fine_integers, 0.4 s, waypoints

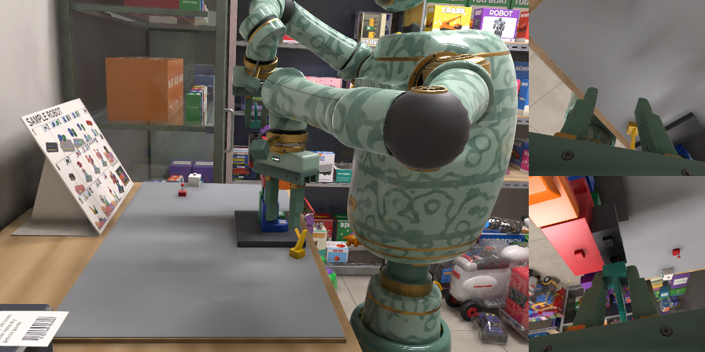R 380 -35 270, 1 -41 -91, 100 3 0, 24. L 341 250 142, 0 0 -100, 65 -76 -1, 44. Base. Camera 436 1020 416, -7 -97 -25, -100 6 5
38013,-3535,27050,19580,20083,-4238,2352,34109,24977,14163,-29413,-10889,25,4354,0,0,0

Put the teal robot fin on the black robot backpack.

38015,-3475,26614,19545,20230,-4209,0,34105,24950,14168,-29411,-10889,24,4353,-9,-4,-2
